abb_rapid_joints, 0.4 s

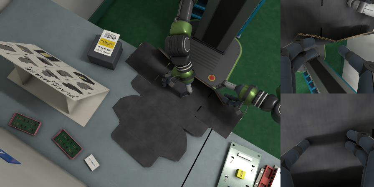R joints -18 13 73 34 -60 101, 578 -15 827, 24 -5 -97, -15 -99 1, 68, tips 0 -43 144, 12 44 147, -12 42 147. L joints 15 16 66 72 -110 75, 514 160 888, -6 -58 -81, -13 -80 58, 41, tips 0 29 145, 12 -30 145, -12 -28 147. Torso joints 715. Base. Camera 964 35 1812, -28 -16 -95, -53 85 1
T_ROB_R: MoveAbsJ [-18.3,13.1,73.4,33.8,-60.4,101.4], vmax, fine, tool0;
T_ROB_R: g_MoveTo 68.5;
T_ROB_R: Set_thumb [0.0,-42.9,144.5];
T_ROB_R: Set_index [11.5,43.8,146.6];
T_ROB_R: Set_middle [-11.5,41.5,147.3];
T_ROB_L: MoveAbsJ [15.1,16.3,66.4,71.8,-109.9,75.3], vmax, fine, tool0;
T_ROB_L: g_MoveTo 41.1;
T_ROB_L: Set_thumb [0.0,28.9,145.4];
T_ROB_L: Set_index [11.5,-30.5,145.4];
T_ROB_L: Set_middle [-11.5,-28.1,146.7];
Set_torso [715.3];
Set_base [0.0,0.0,0.0];

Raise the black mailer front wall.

T_ROB_R: MoveAbsJ [-19.0,14.2,69.7,31.5,-59.3,102.0], vmax, fine, tool0;
T_ROB_R: g_MoveTo 79.5;
T_ROB_R: Set_thumb [0.0,-53.0,146.4];
T_ROB_R: Set_index [11.5,44.2,146.7];
T_ROB_R: Set_middle [-11.5,43.5,146.8];
T_ROB_L: MoveAbsJ [5.6,20.0,59.1,64.7,-103.7,72.5], vmax, fine, tool0;
T_ROB_L: g_MoveTo 40.3;
T_ROB_L: Set_thumb [0.0,29.2,145.9];
T_ROB_L: Set_index [11.5,-27.0,147.2];
T_ROB_L: Set_middle [-11.5,-28.3,146.7];
Set_torso [713.3];
Set_base [0.0,-0.1,0.0];
